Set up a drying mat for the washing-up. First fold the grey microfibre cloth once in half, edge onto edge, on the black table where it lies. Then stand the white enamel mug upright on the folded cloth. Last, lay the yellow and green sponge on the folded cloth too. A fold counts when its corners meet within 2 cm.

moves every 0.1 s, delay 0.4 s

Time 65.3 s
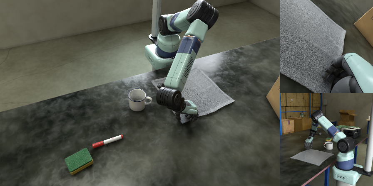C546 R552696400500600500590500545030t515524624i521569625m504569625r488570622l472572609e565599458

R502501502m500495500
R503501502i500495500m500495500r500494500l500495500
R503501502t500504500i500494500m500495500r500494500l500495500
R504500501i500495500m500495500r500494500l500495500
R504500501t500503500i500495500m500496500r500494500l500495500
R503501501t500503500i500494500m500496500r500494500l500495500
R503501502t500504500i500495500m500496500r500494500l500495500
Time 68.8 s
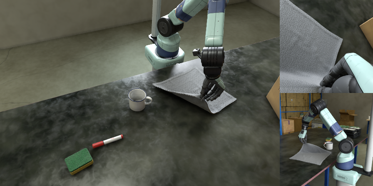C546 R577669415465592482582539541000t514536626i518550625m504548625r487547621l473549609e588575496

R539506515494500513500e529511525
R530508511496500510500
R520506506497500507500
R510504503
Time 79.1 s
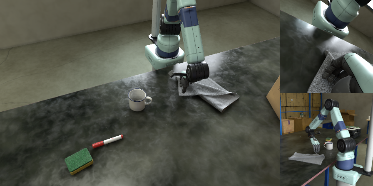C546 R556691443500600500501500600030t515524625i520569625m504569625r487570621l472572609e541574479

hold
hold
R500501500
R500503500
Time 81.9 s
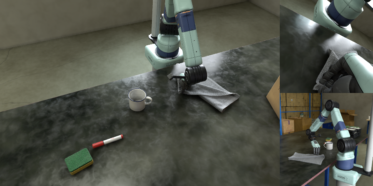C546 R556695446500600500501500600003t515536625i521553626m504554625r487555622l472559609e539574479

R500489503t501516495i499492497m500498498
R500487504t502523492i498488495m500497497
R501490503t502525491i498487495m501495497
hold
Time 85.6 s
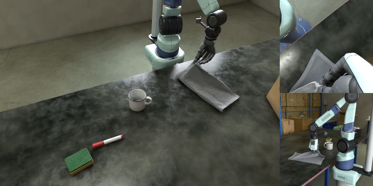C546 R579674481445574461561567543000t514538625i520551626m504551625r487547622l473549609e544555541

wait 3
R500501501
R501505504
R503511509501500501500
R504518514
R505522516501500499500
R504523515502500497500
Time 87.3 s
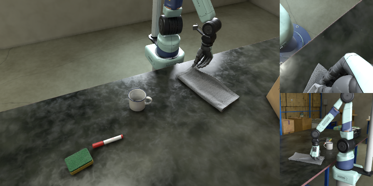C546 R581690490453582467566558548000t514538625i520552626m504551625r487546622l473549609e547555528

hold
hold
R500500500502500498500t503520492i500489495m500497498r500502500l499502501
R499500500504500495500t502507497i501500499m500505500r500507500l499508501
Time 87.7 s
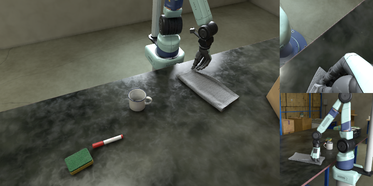C546 R582693491456585469569553549000t514538625i520552626m504551625r487546622l473549609e547555526

R498499499507500491500t502492499i500513500m500514500r499517501l499520501
R498498499509500487500t501486500i499516500m500511500r500520501l499519500
R496497497511500484500t501483500i499516499m500514500r501513500l501513499
R495496496511500483500t500490500i500509499r501508499l501506499
R492497494512500483500t500497500i500503499m500505500r500504499
R491500493512500483500
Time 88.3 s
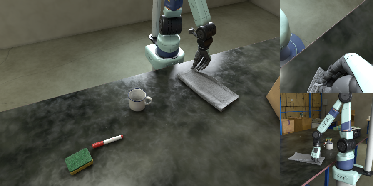C546 R581693492463590475573544553007t515537624i521558626m504559625r487557622l471562610e546555526

R489503492511500484500l500501500
R491505493509500487500
R499505499505500492500
R508503506
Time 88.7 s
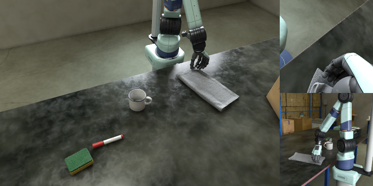C546 R580692491484598490580519557031t515524624i521570625m504570625r488569622l472571609e542556520

R514501511
R516499511501500500500
R516495511
R515493510
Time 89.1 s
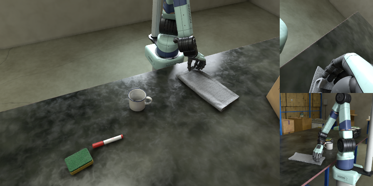C546 R579693489500600500582500558031t515524624i521570625m504569625r487570621l472572609e538558511

R513496511
R512502511
R510506512
R509506512
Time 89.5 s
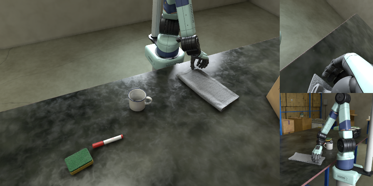C546 R585692494500600501582500558031t515524624i521570625m504569625r487570621l472572609e540557514

R507499509499500501500
R506489505498500502500
R504474500497500504500
R502463497496500505500
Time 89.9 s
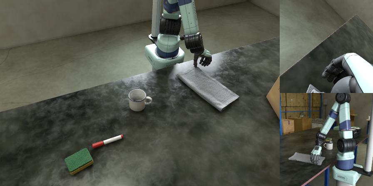C546 R589693498500600501581500558031t515524624i521570625m504569625r487570621l472572609e541558513

R501464496496500505500
R500474497497500504500
R500486497
hold
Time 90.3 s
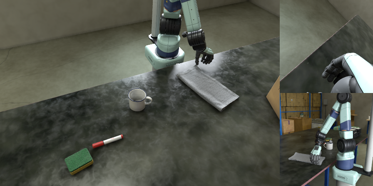C546 R591687499496600498581504558031t515524624i521570625m504569625r487570621l472572609e544555529

hold
hold
R499504501501500499500
R497509502503500496500
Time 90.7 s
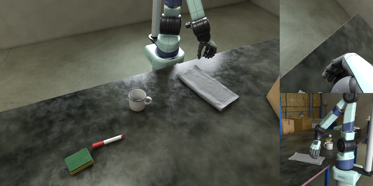C546 R591678498492599494581510558031t515524624i521570625m504569625r487570621l472572609e546555541

R495518503506500492500
R494524504508501488500
R495524504507501489500
R496521504505501492500
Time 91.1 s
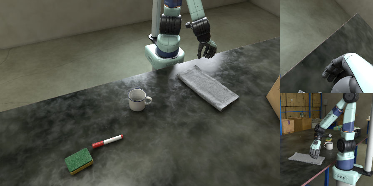C546 R590679498494600496581508558031t515524624i521570625m504569625r487570621l472572609e546555538

R498518502503500496500
R499516501
R500515500
R500512500e493506480
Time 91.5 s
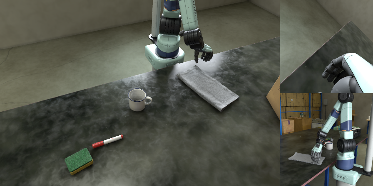C546 R589688500507600505582492557031t515524624i521570625m504569625r487570621l472572609e542556520

R500498500
R500481500
R500468500
R500465500
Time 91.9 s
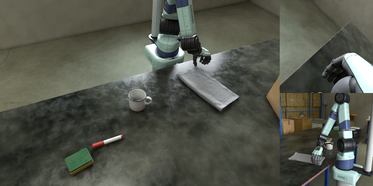C546 R589694500508599507581490557031t515524624i521570625m504569625r487570621l472572609e539559509

R500469500
R500477500
R500487500
hold
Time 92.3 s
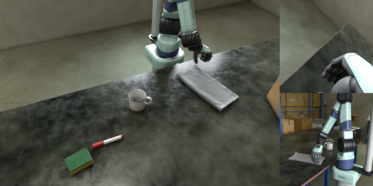C546 R589684500508599506581490557031t515524624i521570625m504569625r487570621l472572609e542556524

R500499500
hold
hold
R496494497500503500500t500487500i500512500m500513500r500512500l500513500
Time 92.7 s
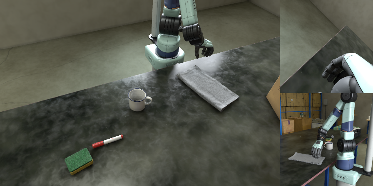C546 R589678500508599506582490557031t515524624i521570625m504569625r487570621l472572609e545555533

R492487493500506500500t500475500i500524500m500524500r500519501l499523498
R484476486500511501500t500470500i500530500m500533500r500533500l500529493
R478468480500515502500t500477500i500523500r500524500
R470463475500520502500t500485498m500515500r500517499l501511495
R466465471500523503500i500505499r500507499
R461472467500526503500i500503499
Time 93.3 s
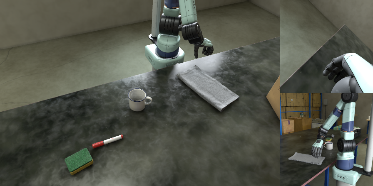C546 R587675499508599506584490553063t515508625i521586625m504586625r487584622l471589609e547555540

R458481464500528504500
R456490462500529503500
R455496461499530504500
R455499461499530504500
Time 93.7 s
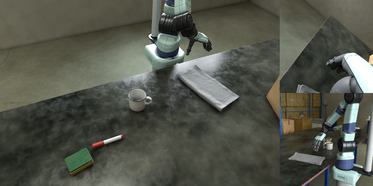C546 R575661489507600504596492529096t515489623i521604625m504606626r487606622l472604602e553556552

R455500461500531504500
R454500461500531503500
R454501461500531503500
R454501461499530502500
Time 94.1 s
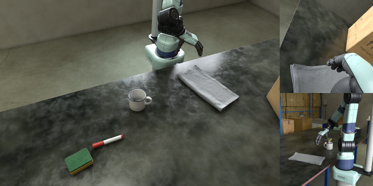C546 R559658474504600501599496490096t515488623i521606624m504606626r487607622l472604602e552556548

R455501461499530502500
R455500461499531501500
R455501460500531501500
R454503460500531500500
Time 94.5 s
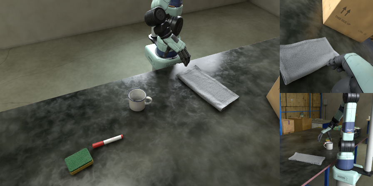C546 R541658459501600501587500451096t515488623i521606624m504606626r487607622l472604602e548555540

R455506460499530501500
R456511461499529501500e477503476
R458518463499528501500
R461524466499527500500
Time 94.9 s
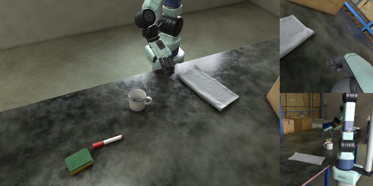C546 R524658444500600501561501421096t515488623i521606624m504606626r487607622l472604602e542555532

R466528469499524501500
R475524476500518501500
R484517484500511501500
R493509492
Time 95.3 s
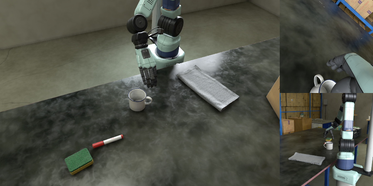C546 R507663430500600501527500404096t515488623i521606624m504606626r487607622l472604602e533557522

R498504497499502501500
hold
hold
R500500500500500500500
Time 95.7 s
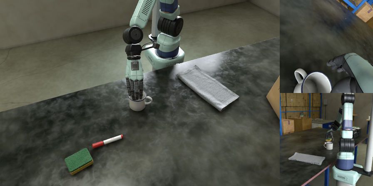C546 R498670422500600501506501400096t515488623i521606624m504606626r487607622l472604602e528559514

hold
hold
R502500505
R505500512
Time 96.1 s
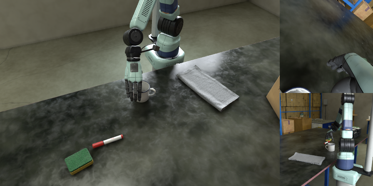C546 R498671422500600500505500400096t515488623i521606624m504606626r487607622l472604602e528559514

R509500524
R512500535500501500500
R514500541
R514500541
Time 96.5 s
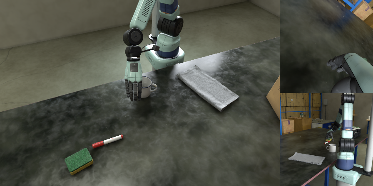C546 R498671423500600500505500400096t515488623i521606624m504606626r487607622l472604602e529558515

R511500532
R508500522
R504501510
R501501504
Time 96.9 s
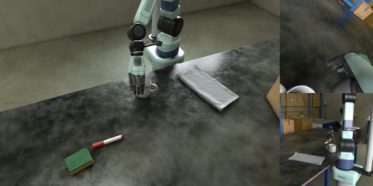C546 R502671436499600500504500400096t515488623i521606624m504606626r487607622l472604602e536556526

hold
hold
R500500500
R501503501
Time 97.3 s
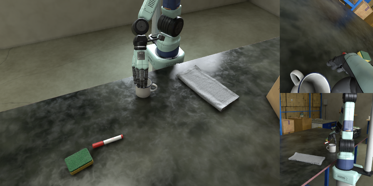C546 R505671443500600500504500400096t515488623i521606624m504606626r487607622l472604602e539555530

R501509503
R501517504
R501525503
R500528501
R500525500
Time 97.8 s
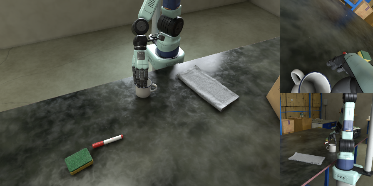C546 R505672444500600500504500400096t515488623i521606624m504606626r487607622l472604602e539555529

R500517500
R500508501
hold
R500500500
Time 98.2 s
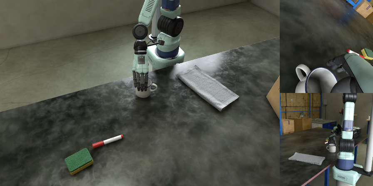C546 R505681444500600500504500400096t515488623i521606624m504606626r487607622l472604602e532556523

Rt500511502i500484502m500488500r500488500l500492504
hold
Rt500514501i500493501m500489500r500488500l500492504
Rt500499500i500506500m500489500r500488500l500494503
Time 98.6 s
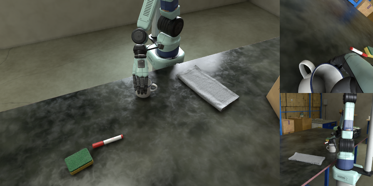C546 R505684445500600500504500400096t515488623i521606624m504606626r487607622l472604602e531557522

Ri500506500m500488500r500488500l500489503
Rt500505501i500493501m500501500r500498500l500497501
Rt500523501i499484501
Rt501536501i499483501m500500499
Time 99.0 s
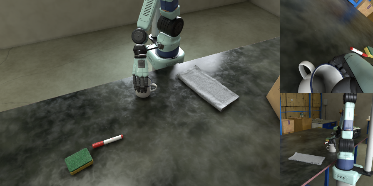C546 R505684445500600500504500400084t515497624i521599625m504594626r487592622l472595607e531557522

Rt501533499i499486501m501492499
Ri499483501m501488499r500499500l500499501
R500497500i499482501m501487499
R500493500
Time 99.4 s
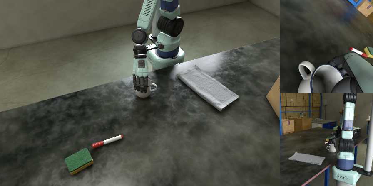C546 R505684445500600500504500400078t515502625i521595625m504595626r487590622l472592608e531557522

R500485500
R500476499
R500473500
R500478500
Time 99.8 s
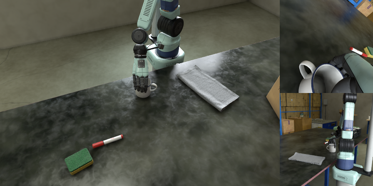C546 R505683445500600500504500400075t515504625i521594625m504594625r487589622l472591609e532557523

R500486501
hold
R500498500
hold
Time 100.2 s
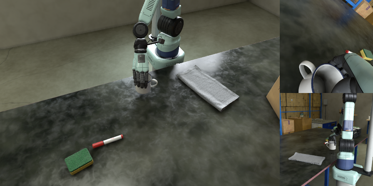C546 R505674445499600500504500400075t515503625i521594625m504593625r487589622l472591609e538555528

hold
R506497502500498500500
R513493504500495500500
R525488507500490500500
R534484510500485499500
